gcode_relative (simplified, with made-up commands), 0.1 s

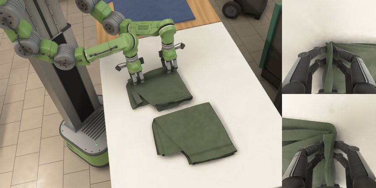R 429 100 20, 6 -1 -100, -84 53 -5, 3, tips 19 -11 144, 18 8 143, -18 10 143, -18 -11 144. L 526 254 21, 4 -5 -100, 84 -53 6, 4, tips 18 11 143, 18 -9 143, -18 -10 142, -18 10 143. Base. Camera 1165 -596 1064, -48 46 -75, 78 61 -13

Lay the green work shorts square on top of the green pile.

T1 G91 G1 X-0.2 Y0.3 Z-0.4 A0.0 B0.0 C0.0 S0.0
T2 G91 G1 X0.0 Y0.0 Z0.0 A0.0 B0.0 C0.0 S0.0
T2 M100 (ring) 0.0 -1.0 -0.7
